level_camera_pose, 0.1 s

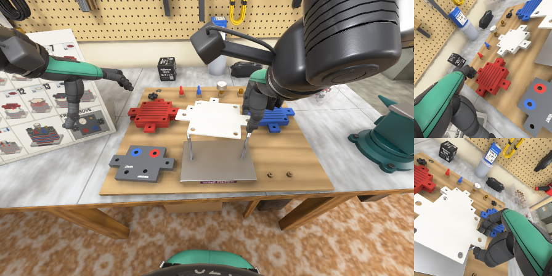R 89 224 247, -4 100 4, 14 -3 99, 27, tips 15 26 124, 24 68 125, 7 69 125, -10 43 56, -22 42 51. L -251 242 311, -1 100 0, -48 -1 -88, 96, tips 15 36 106, 21 -129 107, 4 -130 108, -13 -131 104, -30 -123 86. Base. Head 3 44. Camera 388, 0 75 66, 100 0 0
R522556312496600504514497599027t500500500i500500500m500500500r500500500l500500500 L437560328499600500452499412096t500500500i500500500m500500500r500500500l500500500 B500500500 E500500

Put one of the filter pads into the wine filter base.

R524556310494600503502497600013t501512497i499492498m500495498l501499500 Li500500501l499498498 E500499
